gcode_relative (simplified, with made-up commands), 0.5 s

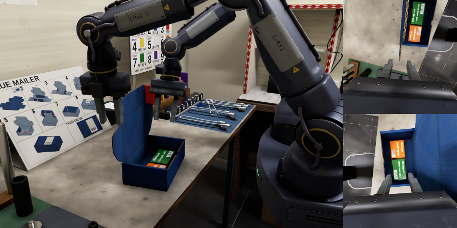R 480 -24 159, 4 33 -94, 100 -1 3, 43. L 559 188 221, -2 -14 -99, -100 1 2, 36. Base. Camera 233 802 469, 25 -91 -33, -96 -27 1

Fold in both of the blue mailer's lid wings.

T1 G91 G1 X63.4 Y-71.1 Z52.0 A-9.4 B2.5 C-0.1 S36.3
